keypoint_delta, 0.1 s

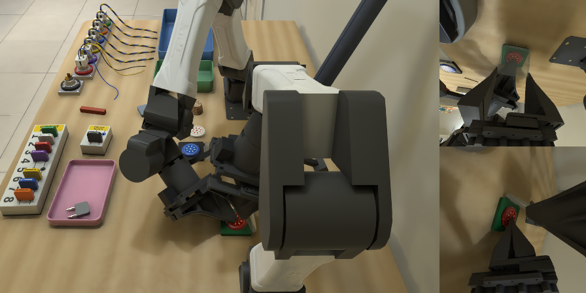R 36 580 450, 57 60 -56, 43 -80 -41, 0. L 56 534 449, -37 93 1, -1 0 -100, 58. Camera 600, 1 67 74, 100 -2 0

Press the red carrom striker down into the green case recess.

R500500500500500500500500500 L499500500500501504499501495
